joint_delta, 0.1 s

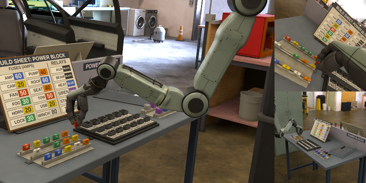R joints -36 15 99 -20 -83 32, 577 300 96, 0 1 -100, 100 2 0, 3, tips 20 45 148, 31 66 150, 9 67 149, -13 51 68. Torso joints 780. Base. Camera -454 1342 613, 57 -78 -25, -80 -60 8

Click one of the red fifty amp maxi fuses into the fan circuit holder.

R551465549526499450497t503528488i496484493m498485492r500501500 B500500500
